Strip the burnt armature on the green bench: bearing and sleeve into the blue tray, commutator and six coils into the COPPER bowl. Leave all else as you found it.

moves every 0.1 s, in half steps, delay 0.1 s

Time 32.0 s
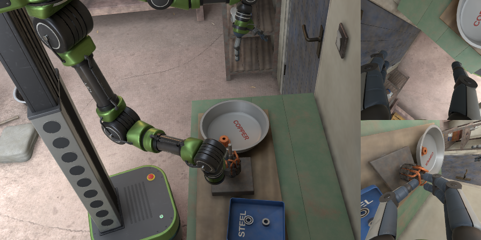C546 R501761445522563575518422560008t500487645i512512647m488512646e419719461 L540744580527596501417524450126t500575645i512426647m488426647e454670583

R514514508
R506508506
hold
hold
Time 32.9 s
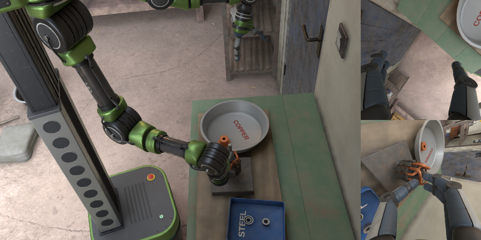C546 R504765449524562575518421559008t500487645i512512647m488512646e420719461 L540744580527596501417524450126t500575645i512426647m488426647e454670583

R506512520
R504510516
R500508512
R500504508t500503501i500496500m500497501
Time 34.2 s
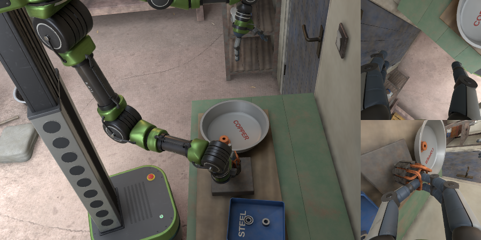C546 R506768452523562575519422559000t500491644i512508646m488508646e419719462 L540744580527596501417524450126t500575645i512426647m488426647e454670583

R498484502
R500476502
R500466502
R496456502t500519491i500487494m500487494
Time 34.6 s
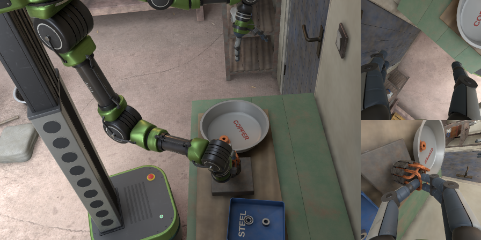C546 R506765452524562575518422559000t500491645i512508646m488507646e420719462 L540744580527596501417524450126t500575645i512426647m488426647e454670583

R496448502t500515493i500489495m500490495
R496446496
R496452492m500489495
R496468492
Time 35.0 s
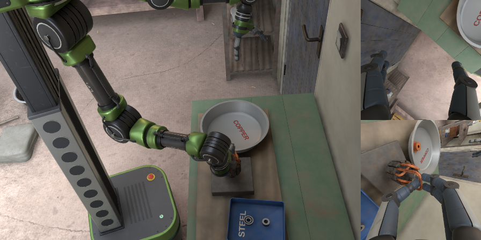C546 R506757451524562575519422559000t500491645i512508646m488508646e420719462 L540744580527596501417524450126t500575645i512426647m488426647e454670583

hold
hold
hold
hold
R498470504t500512495i500490496m500490496
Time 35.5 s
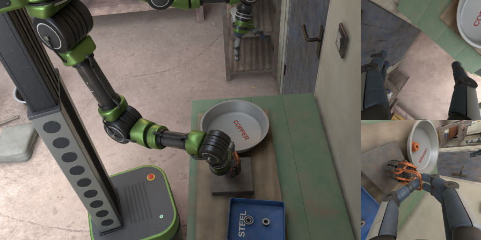C546 R505755451524562575518422559000t500491645i512508646m488508646e420719461 L540744580527596501417524450126t500575645i512426647m488426647e454670583

R502442510500502496500t500511495i500491496m500491496
R507422538498514494500t500510496i500492497m500492497
R509424570496526494500t500509497
R508442600492536496500i500493497m500493497
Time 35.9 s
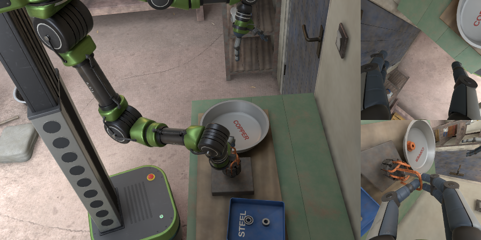C546 R507746454528562573520422559001t500491645i512508646m488508647e419719463 L540744580527596501417524450126t500575645i512426647m488426647e454670583

R506464614490542500500t500510496i500492497m500492497
R504492624490544504500t500511495i500491496m500491496
R502514628490544506500t500508496i500493497m500493497
R500534628492542510500t500508497
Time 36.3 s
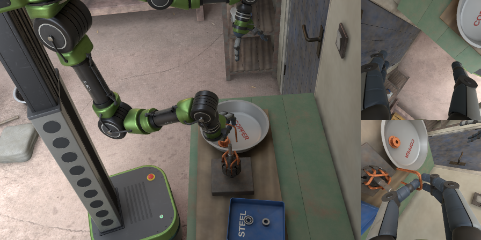C546 R509740474545567559535426557001t500491645i512509647m488508647e410721471 L540744580527596501417524450126t500575645i512426647m488426647e454670583

R498546624492540512500i500492497
R498558618492538516500t500510496m500492497
R498568614490538518500t500511495i500491496m500491496
R498574604490538520500
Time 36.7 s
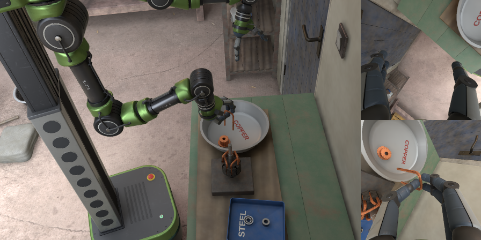C546 R509749496552574543554433551001t500490645i512509647m488508647e407721473 L540744580527596501417524450126t500575645i512426647m488426647e454670583

R498578594490538522500
R500578580490538524500
R503576566492538526500
R507572552492538526500
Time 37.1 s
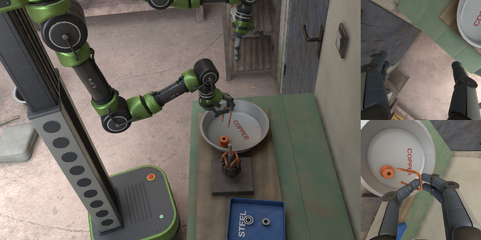C546 R509764512549583525573444540001t500491645i512509647m488508647e414720478 L540744580527596501417524450126t500575645i512426647m488426647e454670583

R509570540492536526500
R514574526492532524500
R520576516494526520500
R524572510496518514500
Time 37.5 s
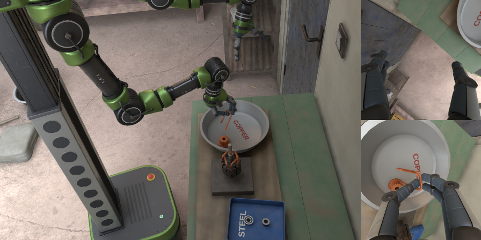C546 R511777518540591511588459525001t500491645i512509647m488508647e426717483 L540744580527596501417524450126t500575645i512426647m488426647e454671583

R528564509
R528556507
R528548505
R524544504
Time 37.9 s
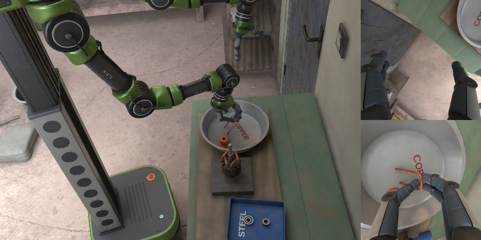C546 R517789520536593507591463520001t500491645i512509647m488509647e434714487 L540744580527596501417524450126t500575645i512426647m488426647e454671583

R524540504
R520536504t500505499i500492497m500492497
R516528504t500504499i500493497m500494497
R510516502t500501500i500498499m500498499
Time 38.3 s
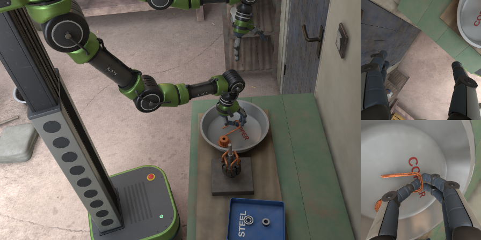C546 R521797520536593507591463520001t500492644i512510647m488510647e441711489 L540744580527596501417524450126t500575645i512426647m488426647e454671583

Rt500499500i500501500m500501500
Rt500498500i500502500m500502500
Rt500496500i500503500m500503500
Rt500496499i500504499m500504499
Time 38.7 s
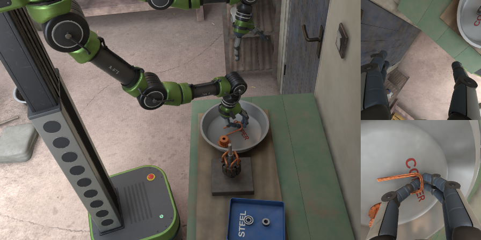C546 R522798521536593507591463520004t500490644i512512647m488512647e442710489 L540744580527596501417524450126t500575645i512426647m488426647e454671583

Rt500491500i500508499m500508499
Rt500492501
Rt500493501
hold
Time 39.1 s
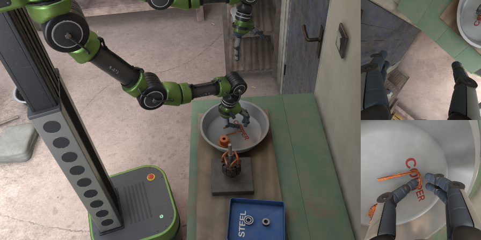C546 R522798521536593507591463520020t500482645i512519646m488518646e442710489 L540744580527596501417524450126t500575645i512426647m488426647e454671583

hold
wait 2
R486482498
R472460493500502498500
R460434481502510494500
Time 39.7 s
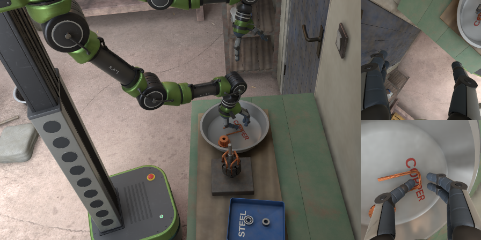C546 R521797520536593507591463520024t500479645i512520646m488520646e439712488 L540744580527596501417524450126t500575645i512426647m488426647e454671583

R455418469502520490500t500503500i500496500m500496500
R453414457502532484500t500504500m500495500
R453418449500538480500i500496500
R451424441498542478500t500504500i500495500m500495500
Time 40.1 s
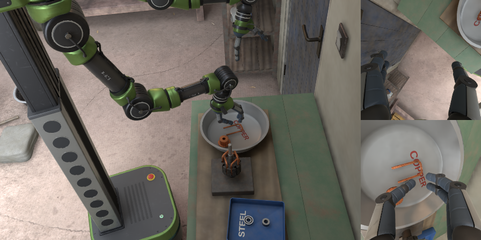C546 R514783515543590503590457508018t500482645i512517646m488517646e423718482 L540744580527596501417524450126t500575645i512426647m488426647e454671583

R451426433498542478500t500499500i500499500m500499500
R451430427496544478500t500503499i500497499m500497499
R451434421496544480500t500502500i500498500m500499500
R454442419494544480500t500503499i500498499m500497499
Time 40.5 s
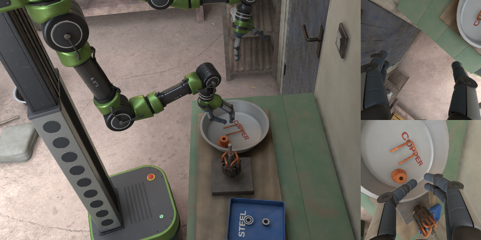C546 R506770503554584490582445486012t500484645i512514646m488513646e407721475 L540744580527596501417524450126t500575645i512426647m488426647e454670583

R458450417492542480500t500506498i500495498m500495498
R464458419492542478500t500501501i500500501m500500501
R469466421490542480500t500501500i500499500m500499500
R475478426490544480500t500504499i500496499m500497499
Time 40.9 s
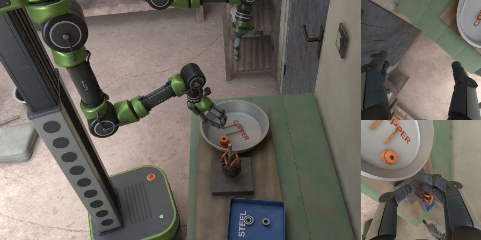C546 R499761488559576472569435469006t500488644i512512646m488511646e396721471 L540744580527596501417524450126t500575645i512426647m488426647e454670583

R483488430488544482500t500499501i500501501m500501501
R491498436486542482500i500502501m500502501
R499508442486538484500
R507516452490530488500
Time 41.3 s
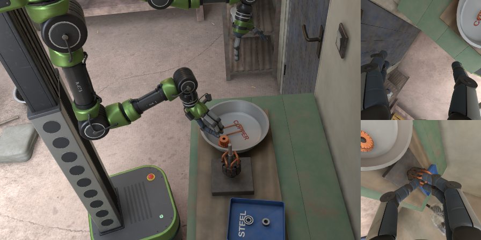C546 R497759475557567452551425458007t500488645i512512646m488512646e392721470 L540744580527596501417524450126t500575645i512426647m488426647e454670583

R511518462492522492500t500499500
R511516472
R508512482498506498500
R502506490
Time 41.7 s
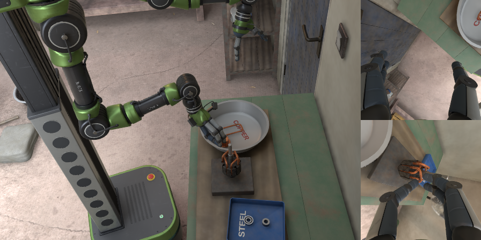C546 R499762468553562442543421455009t500486645i512513646m488512647e393721471 L540744580527596501417524450126t500575645i512426647m488426647e454670583

hold
hold
R498498500
hold
R500500500
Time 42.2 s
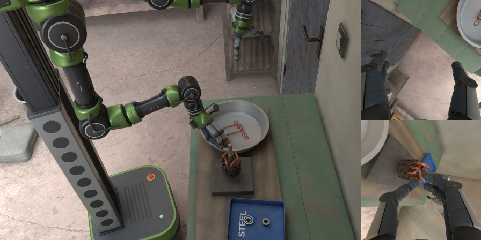C546 R499763467553562442542421455009t500486645i512513646m488512647e393721471 L540744580527596501417524450126t500575645i512426647m488426647e454670583

R504506492500498498500
R510514486
R512518482
R514518482
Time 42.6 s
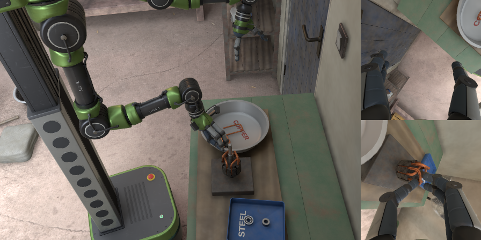C546 R501765465554562442542421455009t500486645i512513646m488512647e393721471 L540744580527596501417524450126t500575645i512426647m488426647e454670583

R512514484
R510512488
R506506492
Rt500504500i500496500m500496500
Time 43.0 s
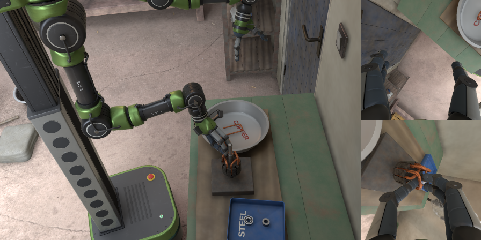C546 R503768463554562442542421455009t500486645i512513646m488512646e395721472 L540744580527596501417524450126t500575645i512426647m488426647e454670583

R500500498t500504500i500495500m500496500
R500502498t500499500m500495500
Rt500498500i500495500m500495500
Rt500501500i500499500m500499500
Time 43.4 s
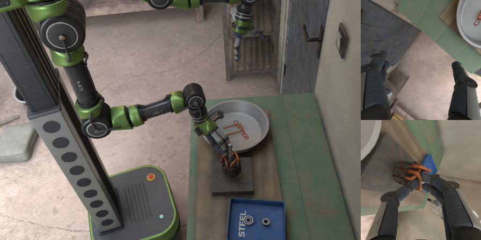C546 R503768462554561442542421455003t500488645i512508647m488508647e395721472 L540744580527596501417524450126t500575645i512426647m488426647e454670583

Rt500509497i500494497m500495497
Rt500517492i500489494m500489494
Rt500522489i500484492m500484492
Rt500515493i500489495m500488495
Rt500513494m500489495
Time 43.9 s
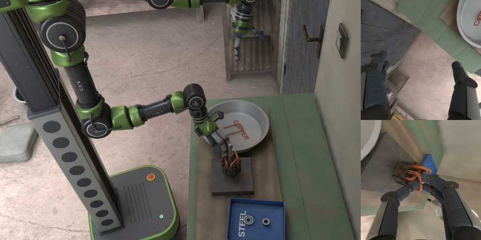C546 R503768462554562442542421455000t500490644i512507646m488508646e395721472 L540744580527596501417524450126t500575645i512426647m488426647e454670583

R498494500t500516492i500487494m500487494
R498488500t500515493i500488494m500488494
R500480500i500489495m500488495
R500472500t500517492i500487494m500487494
R498460500t500521489
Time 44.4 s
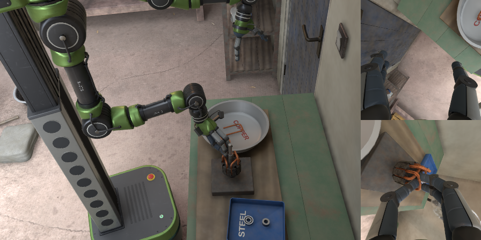C546 R504766462554561442542421455000t500490645i512507646m488507646e395721472 L540744580527596501417524450126t500575645i512426647m488426647e454670583

R496454500t500514494i500491496m500490496
R494448502
R494448506i500490495m500490495
R492460508m500489495
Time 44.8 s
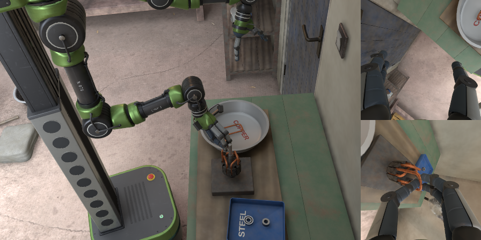C546 R503757462554562442542421455000t500490644i512508646m488508646e396721472 L540744580527596501417524450126t500575645i512426647m488426647e454670583

hold
hold
hold
hold
R494486516502508502500t500511495i500491496m500491495
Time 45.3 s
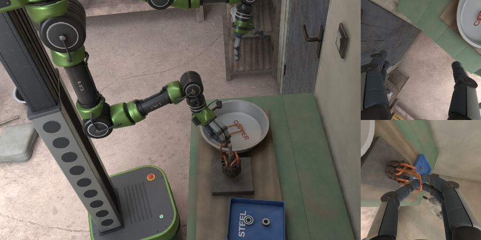C546 R502755463554561442542421455000t500490644i512508646m488507646e396721472 L540744580527596501417524450126t500575645i512426647m488426647e454670583

R489476532506518504500t500510496i500492497m500492496
R493472548512528506500t500509496i500493497
R501480554514536508500t500508497m500493497
R511490560518540510500i500493497
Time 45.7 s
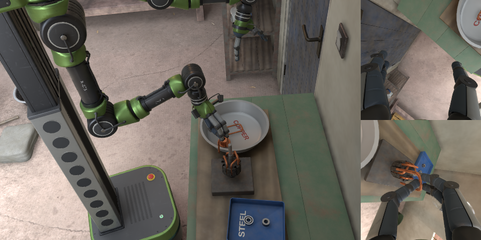C546 R501751470543566439537425445001t500490645i512508646m488508646e402722473 L540744580527596501417524450126t500575645i512426647m488426647e454670583

R519500566518540510500t500507497i500494497
R525508572520540508500m500494497
R529516577520540506500t500508497
R534524581520542506500t500509496i500493497m500493497
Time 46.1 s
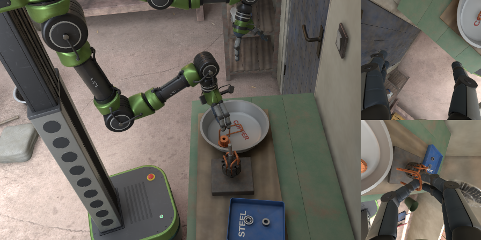C546 R505753482524575438525434429001t500490645i512508646m488508646e416720478 L540744580527596501417524450126t500575645i512426647m488426647e454670583

R538532583522542504500t500510496i500492497m500492497
R540540581522540504500m500491497
R543548579522540502500
R543554573522540500500i500491496m500491496
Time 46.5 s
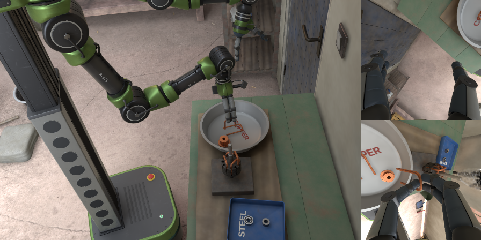C546 R512760497506583444507444418001t500490645i512508646m488508646e430716483 L540744580527596501417524450126t500575645i512426647m488426647e454671583

R541558565524540498500
R537564555524540498500
R533568545522540498500
R527576531520536496500
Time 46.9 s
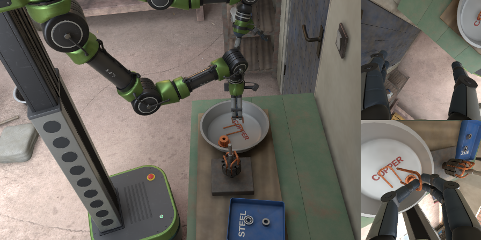C546 R519771508493589456485455412001t500490645i512508646m488508646e439712487 L540744580527596501417524450126t500575645i512426647m488426647e454671583

R522582516516530496500
R510576496512518496500
R498566480
R491556472
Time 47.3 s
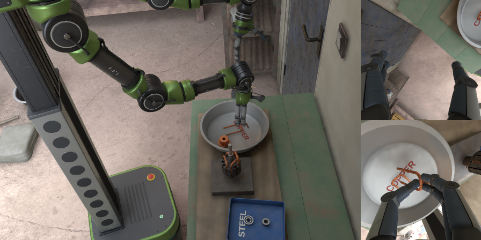C546 R522785509488593464473462412001t500490645i512508646m488508646e442711486 L540744580527596501417524450126t500575645i512426647m488426647e454671583

R487550470t500506498i500494498m500494498
R487546472500500498500
R488542476
R492536478m500493497
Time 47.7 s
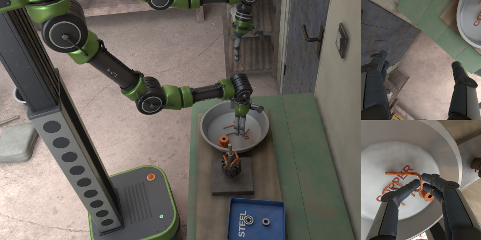C546 R520794504489593464472463411001t500491644i512509647m488509647e441711485 L540744580527596501417524450126t500575645i512426647m488426647e454671583

R494528482t500504499i500494498m500494498
R494516488t500501500i500498499m500498499
Rt500499500i500501500m500501500
R496500500t500497500i500502499m500502499
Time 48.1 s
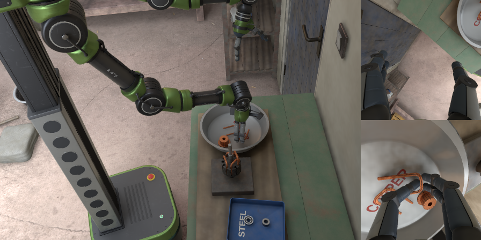C546 R520798501489593464472463411003t500490645i512510647m488510647e441712484 L540744580527596501417524450126t500575645i512426647m488426647e454671583

Rt500496500i500503500m500503500
Rt500495500i500504500m500504500
Rt500492501i500509500m500509500
Rt500493501
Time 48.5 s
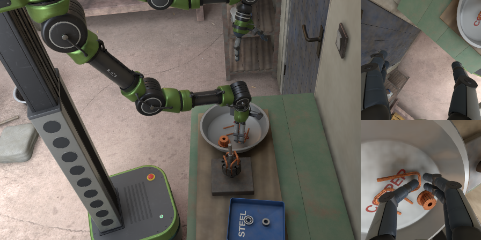C546 R520798501489593464472463411013t500485645i512515647m488514647e441711484 L540744580527596501417524450126t500575645i512426647m488426647e454671583

hold
Rt500497500
hold
hold
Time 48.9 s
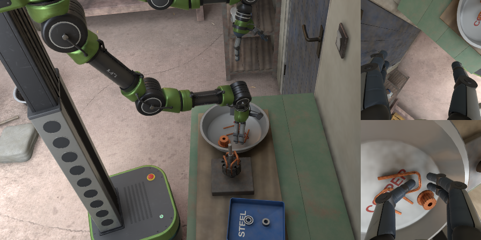C546 R520798501489593464472463411023t500480645i512520647m488520647e441711484 L540744580527596501417524450126t500575645i512426647m488426647e454671583

hold
hold
R502480510
R506458518500502500500
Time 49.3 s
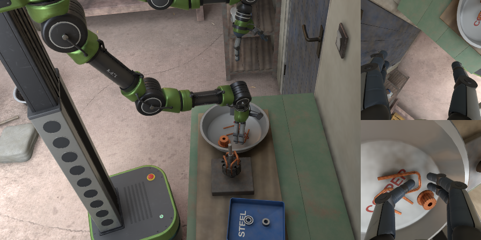C546 R520797502489593464472463411024t500479645i512520647m488520647e441711484 L540744580527596501417524450126t500575645i512426647m488426647e454671583

R516430510496510502500
R522412492490520504500t500503500i500495500m500495500
R529408469486530506500t500504500
R527414452482538508500t500504500i500494500m500495500
